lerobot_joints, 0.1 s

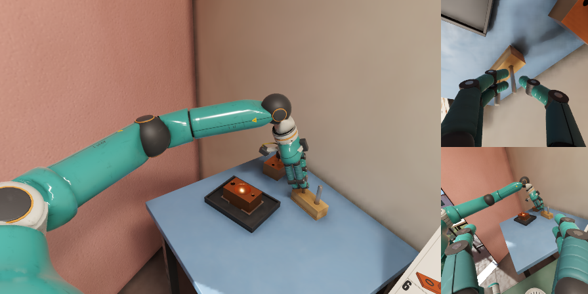R joints 33 49 32 137 112 -64 86, 392 -169 273, 35 93 -9, 90 -36 -26, 126, tips 0 -75 146, 12 74 147, -12 74 147. L joints 101 52 -55 60 -98 75 63, 733 205 81, 33 -23 -91, 79 59 14, 16, tips 0 16 145, 12 -17 146, -12 -17 146. Torso joints 379. Base. Camera 161 -228 656, 47 68 -57, 82 -57 0
{"right_j1.pos": 32.8, "right_j2.pos": 49.1, "right_j3.pos": 32.0, "right_j4.pos": 137.4, "right_j5.pos": 111.6, "right_j6.pos": -64.1, "right_j7.pos": 85.8, "right_grip.pos": 100, "right_thumb_x.pos": 0.0, "right_thumb_y.pos": -74.9, "right_thumb_z.pos": 145.6, "right_index_x.pos": 11.5, "right_index_y.pos": 73.6, "right_index_z.pos": 146.7, "right_middle_x.pos": -11.5, "right_middle_y.pos": 73.6, "right_middle_z.pos": 146.7, "left_j1.pos": 100.9, "left_j2.pos": 52.1, "left_j3.pos": -55.0, "left_j4.pos": 59.7, "left_j5.pos": -98.0, "left_j6.pos": 74.8, "left_j7.pos": 63.1, "left_grip.pos": 13, "left_thumb_x.pos": 0.0, "left_thumb_y.pos": 15.9, "left_thumb_z.pos": 144.8, "left_index_x.pos": 11.5, "left_index_y.pos": -17.3, "left_index_z.pos": 145.9, "left_middle_x.pos": -11.5, "left_middle_y.pos": -17.3, "left_middle_z.pos": 145.9, "t1.pos": 378.7, "forward.pos": 0.0, "left.pos": 0.0, "turn_left.pos": 0.0}

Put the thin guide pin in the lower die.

{"right_j1.pos": 32.9, "right_j2.pos": 49.1, "right_j3.pos": 31.9, "right_j4.pos": 137.4, "right_j5.pos": 111.6, "right_j6.pos": -64.1, "right_j7.pos": 85.8, "right_grip.pos": 100, "right_thumb_x.pos": 0.0, "right_thumb_y.pos": -74.9, "right_thumb_z.pos": 145.6, "right_index_x.pos": 11.5, "right_index_y.pos": 73.6, "right_index_z.pos": 146.8, "right_middle_x.pos": -11.5, "right_middle_y.pos": 73.6, "right_middle_z.pos": 146.8, "left_j1.pos": 100.8, "left_j2.pos": 52.2, "left_j3.pos": -55.0, "left_j4.pos": 59.8, "left_j5.pos": -98.0, "left_j6.pos": 74.7, "left_j7.pos": 63.2, "left_grip.pos": 5, "left_thumb_x.pos": 0.0, "left_thumb_y.pos": 12.2, "left_thumb_z.pos": 143.6, "left_index_x.pos": 11.5, "left_index_y.pos": -13.7, "left_index_z.pos": 144.4, "left_middle_x.pos": -11.5, "left_middle_y.pos": -14.1, "left_middle_z.pos": 144.4, "t1.pos": 378.7, "forward.pos": 0.1, "left.pos": 0.0, "turn_left.pos": 0.0}
